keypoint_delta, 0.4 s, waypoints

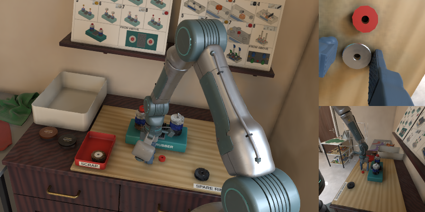R 50 830 893, -1 100 -9, -12 -9 -99, 49. Camera 855, 6 54 84, 99 -11 0

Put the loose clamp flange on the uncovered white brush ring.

R501503502495496459504503539
